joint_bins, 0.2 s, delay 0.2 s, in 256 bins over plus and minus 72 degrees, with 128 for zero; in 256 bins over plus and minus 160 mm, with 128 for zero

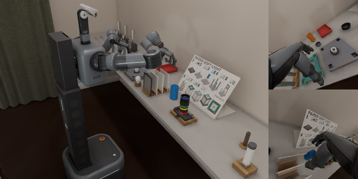R joints 83 78 -72 127 67 -100 111, 549 -237 232, -1 -1 -100, 69 -73 0, 70, tips 16 3 124, 27 90 125, 6 90 125, -13 40 67. L joints 14 22 -11 143 14 -115 29, 458 207 169, 0 0 -100, -100 0 0, 96, tips 17 13 122, 29 -106 123, 6 -107 125, -18 -107 121. Torso joints 592. Base. Camera -453 -1362 902, 47 72 -51, 84 -54 0

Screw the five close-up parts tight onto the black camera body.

129 117 125 122 122 138 117 187 128 128 128 128 128 128 128 128 128 128 128 128 127 128 128 128 128 129 128 255 128 128 128 128 128 128 128 128 128 128 128 128 129 128 128 128
